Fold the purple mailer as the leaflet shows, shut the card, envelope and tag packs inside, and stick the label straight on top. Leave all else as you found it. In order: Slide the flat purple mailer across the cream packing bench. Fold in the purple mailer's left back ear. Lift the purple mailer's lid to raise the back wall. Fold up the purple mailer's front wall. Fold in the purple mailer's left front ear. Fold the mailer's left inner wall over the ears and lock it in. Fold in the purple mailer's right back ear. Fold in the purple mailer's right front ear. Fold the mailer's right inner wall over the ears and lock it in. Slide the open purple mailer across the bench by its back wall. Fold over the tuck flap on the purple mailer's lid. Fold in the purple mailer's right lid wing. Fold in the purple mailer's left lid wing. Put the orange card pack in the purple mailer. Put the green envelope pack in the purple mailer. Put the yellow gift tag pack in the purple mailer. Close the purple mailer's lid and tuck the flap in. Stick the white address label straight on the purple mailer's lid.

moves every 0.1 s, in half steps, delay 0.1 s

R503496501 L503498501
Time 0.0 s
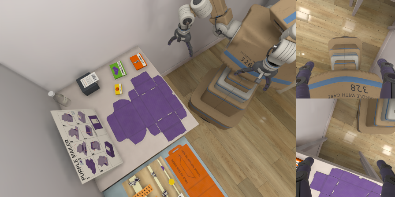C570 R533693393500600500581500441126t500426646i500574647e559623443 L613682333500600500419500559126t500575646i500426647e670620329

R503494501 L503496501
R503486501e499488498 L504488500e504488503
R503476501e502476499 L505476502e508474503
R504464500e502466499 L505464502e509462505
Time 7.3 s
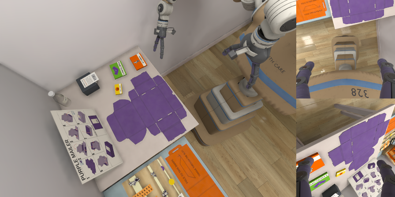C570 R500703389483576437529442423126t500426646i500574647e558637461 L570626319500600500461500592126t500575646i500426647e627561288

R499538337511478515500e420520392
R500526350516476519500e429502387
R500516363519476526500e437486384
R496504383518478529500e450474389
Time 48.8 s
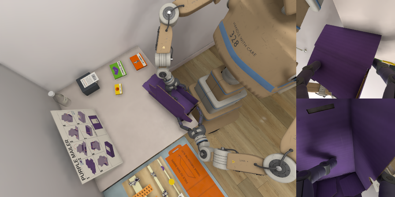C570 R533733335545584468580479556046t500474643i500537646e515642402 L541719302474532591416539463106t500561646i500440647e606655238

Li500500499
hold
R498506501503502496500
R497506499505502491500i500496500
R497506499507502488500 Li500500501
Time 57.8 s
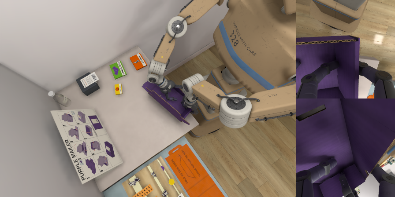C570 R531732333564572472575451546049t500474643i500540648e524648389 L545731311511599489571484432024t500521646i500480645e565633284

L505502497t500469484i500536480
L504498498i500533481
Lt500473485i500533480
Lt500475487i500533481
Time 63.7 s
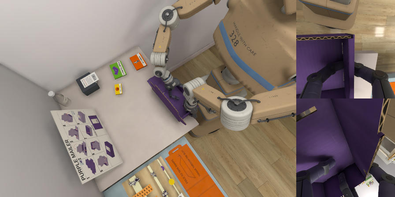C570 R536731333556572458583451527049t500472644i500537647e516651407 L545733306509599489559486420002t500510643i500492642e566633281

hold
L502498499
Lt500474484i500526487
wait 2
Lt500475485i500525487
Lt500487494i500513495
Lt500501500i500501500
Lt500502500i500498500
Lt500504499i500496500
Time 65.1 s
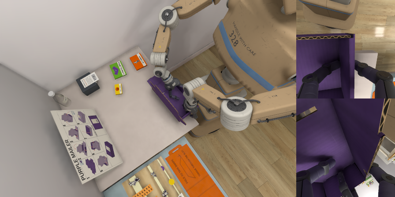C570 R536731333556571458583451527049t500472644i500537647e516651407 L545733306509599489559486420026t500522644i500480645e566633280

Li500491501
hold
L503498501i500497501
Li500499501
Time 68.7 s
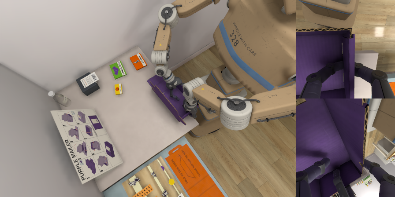C570 R539727332556571458583453530064t500459646i500540647e515649409 L545734306509599488559485420002t500510643i500492641e566634281

R493468490477488513500t500505500i500496500
R480480490476488516500t500508500i500489499
R471490485475486518500t500504500i500496500
R473506475476488520500t500505499i500492499
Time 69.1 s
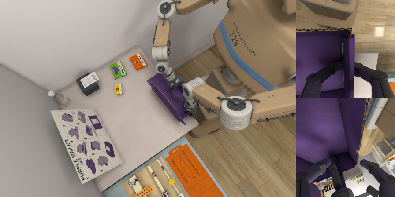C570 R537720330554569452583466544056t500463646i500536647e514647413 L545734306509599488559485420002t500510643i500492641e566634281

R482520462475490523500t500513497i500483496
R500534449475492523500t500503500i500495500
R516542444477492522500t500507499i500490498
R525540444483494517500t500496502i500508502
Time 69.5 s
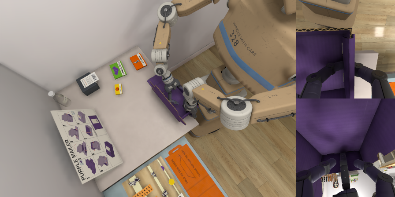C570 R533724322548567444582487555033t500473644i500523644e515650410 L545734306509599488559485420002t500510643i500492641e566634281

R529534449488498512500t500497501
R528524460
R521514470
R513506485
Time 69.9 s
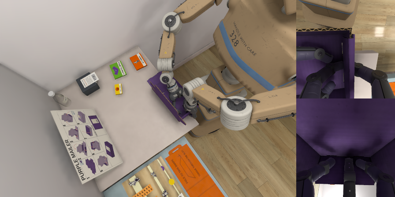C570 R538732312544566439581500558043t500470646i500529646e520656402 L545734306509599488559485420002t500510643i500492641e566634281

R506500495
hold
hold
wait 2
R501498502
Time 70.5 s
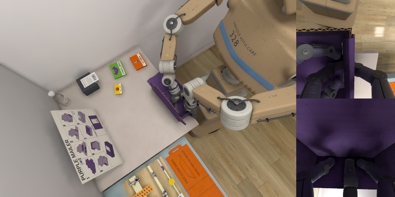C570 R540733310544566439582500558044t500469646i500530646e522657400 L545734306509599488559485420002t500510643i500492641e566634281

R499498503
hold
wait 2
R504498498
R506498495
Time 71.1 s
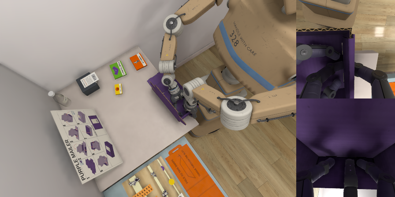C570 R540733310544566439582500558044t500469646i500530646e522657400 L545734306509599488559485420002t500510643i500492641e566634281

R507498492
R507498492
R507498492
R501498502 L502498499500500500500
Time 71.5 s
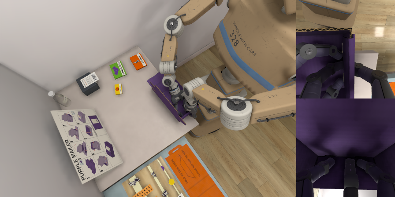C570 R540733309544566439581500558045t500469646i500531646e522657399 L545734306509599488559485420002t500510643i500492641e566634281

R501498502i500500501
hold
hold
hold
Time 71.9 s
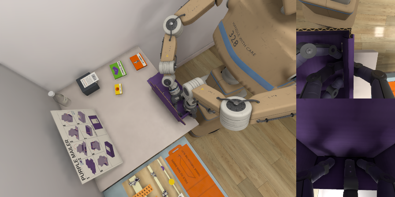C570 R540733309544566439581500558045t500469646i500531646e522657399 L544733306509599488559485420002t500510643i500491642e566633281

hold
R504504498 Li500530481
R505508496500498500500
R506512495
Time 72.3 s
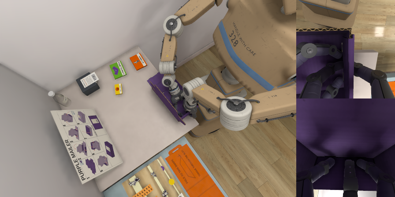C570 R540734309544566439581500558044t500469646i500530647e522657399 L544733306509599488559485420002t500510644i500491642e566633281

R509510496500498500500
R507508497
R505506497501498502500t500499501
hold
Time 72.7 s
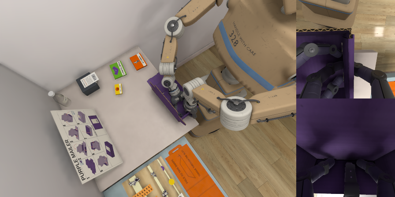C570 R540735308544566439581500559044t500470645i500530646e523658398 L545733306509599488559485421002t500510644i500492642e566633281

hold
R508506498500500500500 L502498499
Rt500498501
hold
R506506499
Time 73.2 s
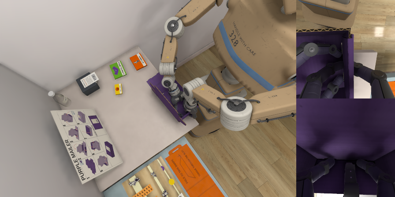C570 R540735308544566439581500559044t500470646i500530646e523658398 L545733306509599488559485420002t500510644i500492642e566633280

L502498499
Ri500501501
hold
Rt500498500
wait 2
Rt500498501
hold
Lt500481490i500525486
Ri500502501 Lt500492497i500510496
Lt500501500i500499500
Rt500497501 Lt500503500i500497500
Lt500504499i500496500
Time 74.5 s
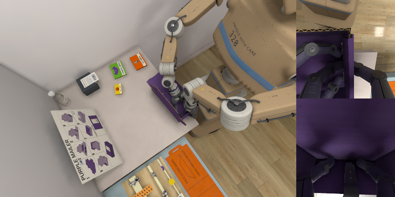C570 R540735308545566439580500559044t500469646i500530646e523658397 L545733306509599488559485420005t500512644i500490643e566633280

Lt500509500i500490502
Lt500511501i500490503
Ri500503501 Lt500507502i500492503
Li500495502
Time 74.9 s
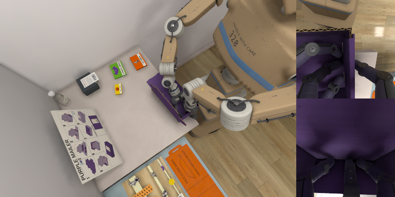C570 R540735308545566439580500559044t500469646i500530646e523658397 L545733306509599488559485420024t500522645i500481645e566633280

L503498501
Rt500497500 L502500504i500498501
L502496504t500501500
Ri500504501 L503490501
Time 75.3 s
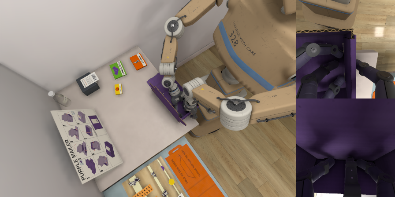C570 R540735308545566439580500559044t500469646i500530646e523658397 L544734306509599488559485420028t500523646i500478646e566633281

Ri500504502 L504478498504500503500
L504462498506500504500i500499500
Rt500498501i500505502 L504444498508502507500
L505432497511502508500t500501500i500498500
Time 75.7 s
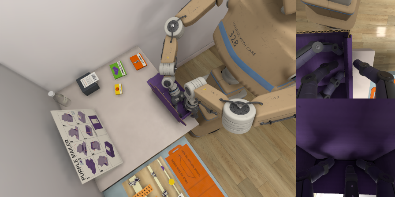C570 R541735308545566440580500560044t500468646i500529647e523658397 L545728306507599491559489420030t500524646i500477646e566631278

L506430493512502507500
L507438488510500506500t500503500i500496500
Ri500506501 L509458482506500504500t500503500i500497500
L512476474t500503500i500497500
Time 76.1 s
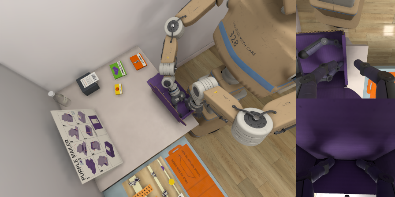C570 R540735308545566440580500560044t500469646i500530647e523658397 L545715305501600498558498419035t500526646i500475647e570622267

L512494474502500499500t500502500i500498500
L510504480
Ri500506501 L507512488
L504514494
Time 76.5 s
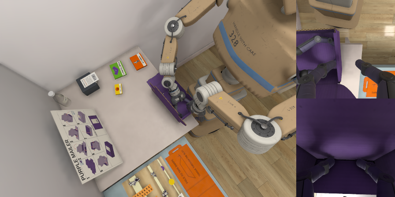C570 R540735308545566439580500559044t500469646i500530647e523658397 L547714300501600499558499419040t500528646i500472647e573621262

L502514499
L503512501
Ri500506501 L503510501e495504504
Rt500497500 L502510499e497504504
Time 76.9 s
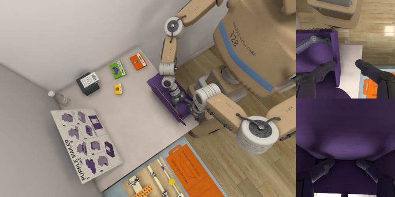C570 R540735308545566439580500559044t500469646i500530647e523658397 L547717300501600499559499419040t500528646i500472647e573623261

Le499500503
Ri500507501 L503502501
hold
hold
Rt500497501i500507502 L502502499
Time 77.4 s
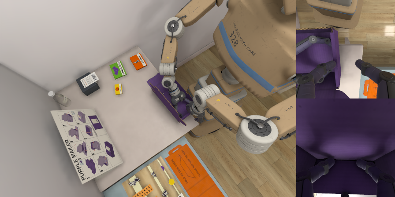C570 R540735308545566439580500560044t500469646i500530646e523658397 L547719300501600499559499419040t500528646i500472646e573623262

L502504499
L504506500i500500501
L504506498500500500500
Ri500508502 L504506498
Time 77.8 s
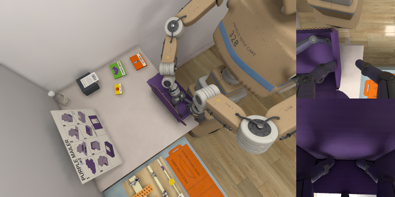C570 R540735308545566439580500559044t500469646i500530646e523658397 L547719300500600500559500419039t500528646i500473646e573623262

Li500499502
hold
Li500498502
hold
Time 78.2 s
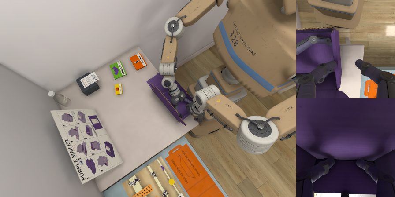C570 R540735308545566439580500560044t500469646i500530647e523658397 L547719300500600500558500419039t500528646i500473646e573623261

Li500497502
hold
Ri500509502 L505510497
L505514497i500496502
L505518496i500496503
Ri500509501 L506520495
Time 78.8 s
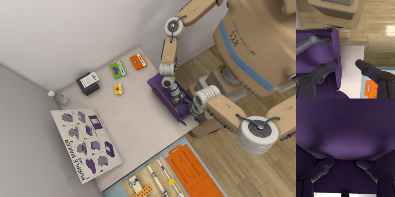C570 R540735308545566439580500559045t500469646i500530647e523658397 L547719300500600501558501419038t500528646i500474645e573623261

L508522494i500495504
L507526492i500494504
hold
Rt500499500 Li500493505
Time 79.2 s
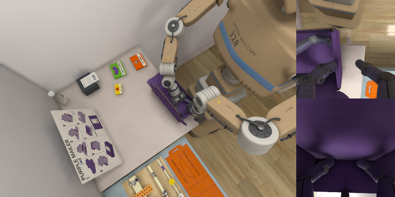C570 R540735308545566439580500559045t500468646i500530647e524658397 L547720300499600502558502419038t500528646i500474644e573624260

Li500493506
Li500492506
hold
hold
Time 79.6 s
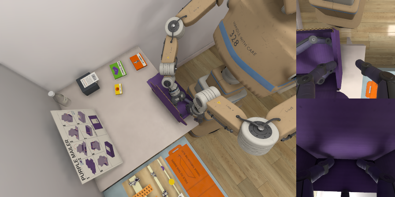C570 R540735308545566439580500559046t500468646i500530646e524658397 L547720300499600502558502419038t500528646i500474645e574624260

L508498494i500491506
R505506502503502501500 L508480494
R505506502503506501500t500499501 L504478498i500493504
R506506504501508502500 L504480503i500502499
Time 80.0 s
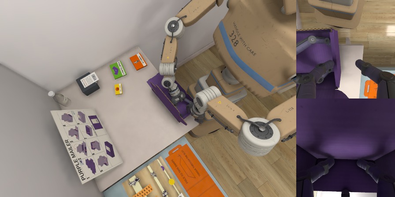C570 R540735308545566439581500559046t500469646i500531646e523658397 L547719299500600501558501419046t500528646i500466650e574623260

R507504506501510502500 L504484505498502501500i500506497
R505500506502510499500 L504484505497506504500i500507496
R501490511502508499500 L500476509497512508500
R493478519i500504501 L497468517498518514500
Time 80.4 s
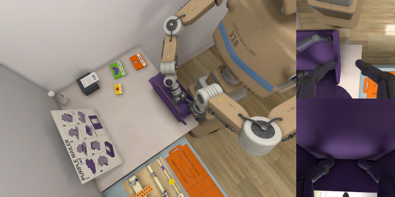C570 R541735308541566437584500554049t500469647i500534647e522659400 L548715300499600499557500418042t500528646i500470648e574621261

R486460531504504500500t500503499i500495499 L492470526496524520500
R477446546508506498500t500510497i500483496 L487478533494528520500
R472438562513510494500t500501499i500494499 L482494537494530520500
R465432572518512491500t500497500 L478510539494532520500
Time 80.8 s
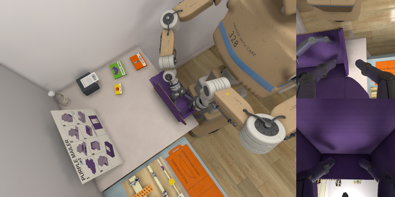C570 R538728314538568438586498551044t500471646i500532647e518655408 L545710304487599498543503410040t500528646i500472647e573617263

R463434577523514492500 L478524537494532520500
R458438579523516492500 L478536539494532520500
R453448579522516490500 L477546540494532520500e485534534
R446456583522516490500t500499500i500501500 L478556542494530520500
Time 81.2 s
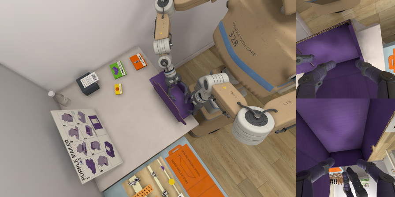C570 R529715330535574443591487540045t500469646i500531647e512644422 L540715312472596498520504402040t500528646i500472647e570621269

R439470582520518491500 L479562541494528520500
R434488575518518491500t500498500i500501500 L483562534495526518500
R425508562515520495500i500501500 L489554523497518512500
R420526546512520497500i500502500 L494544511499510507500
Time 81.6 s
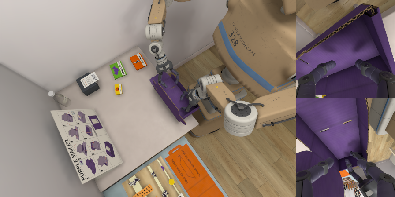C570 R516709347533580449594477525047t500468646i500531647e510636432 L534727321460591501499500400040t500528646i500472647e567631276

R421546524505518502500 L500536504
R430554502502514504500i500501500 L502526499
R456538496500510504500 L505516496
R485514496
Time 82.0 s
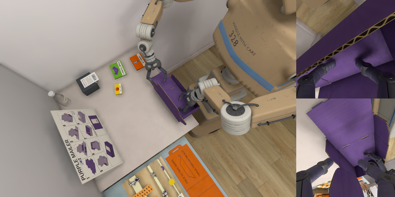C570 R499717353527582449596475512050t500467646i500533647e510638431 L533734323456590502494500400040t500528646i500472646e567637277

L505514497499500498500t500499500i500503500
Lt500495499i500508499
Lt500491498i500514497
Lt500489498i500517497
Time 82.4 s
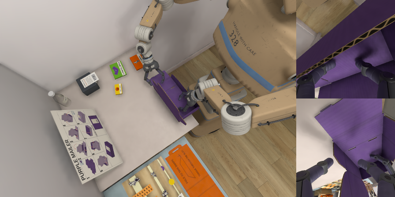C570 R497720353525582448597476510050t500467646i500533647e511640430 L533734323456590502494500400040t500528645i500472645e567637277

Lt500489498i500515497
R504496498 Lt500494500i500505500
R505496497 Lt500506503i500486504
R504496498 Lt500509503
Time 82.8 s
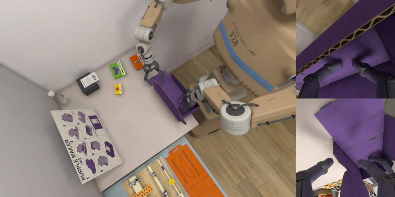C570 R497720352525582449597476510050t500467646i500533647e511640430 L533735321456590501494498400018t500522643i500488643e567637278

Lt500510503i500485503
Lt500509503i500486503
Lt500509503i500485503
R500504487500498500500 Lt500510503i500485503
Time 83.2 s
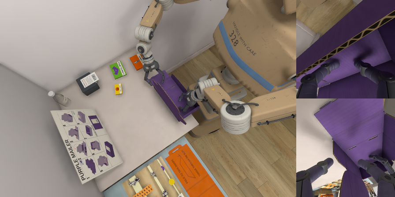C570 R497719352525582448597476510050t500467646i500533647e511640429 L533735322456590501494498400029t500525645i500480644e567637278

R494514469500494500500 Lt500510503i500485503
R503522463 Lt500510503i500486503
R523522474 Lt500510503i500486503
R541518494501502502500 Lt500511503i500486503
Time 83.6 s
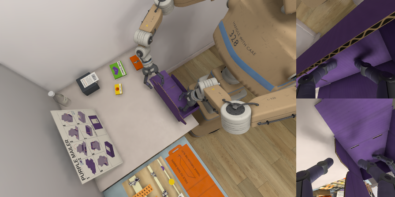C570 R497722347527582449596476513050t500467646i500533647e511641422 L533734323456590501494499400035t500526645i500475645e567637278

R549506510500506500500e501508539 Lt500512503i500486503
R554498512500510500500 Lt500512503i500486504
R559494503500514500500 Lt500512503
R560494487500516500500 Lt500513503
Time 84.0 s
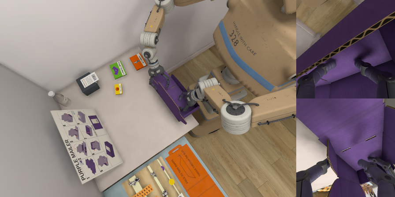C570 R506725348525582448597477509051t500465646i500533647e511643429 L533734323456590502494499400037t500527646i500473646e567637278

R553494471500518500500 Li500486503
R544494457499520498500t500504500 Li500485503
R535494448499518498500 Lt500513502
R522496443500516500500t500504500
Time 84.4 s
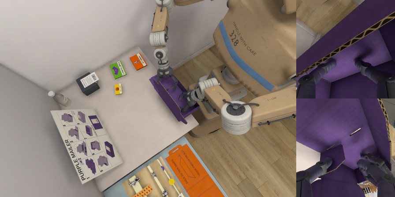C570 R516724343517582446597476496052t500464646i500533647e513647432 L533734323456590502494499400038t500527646i500473646e567637277

R505498440500512500500t500503500 Lt500513502i500484503
R497500451500508500500 Lt500513502
R498498477
Rt500499500 Li500484503
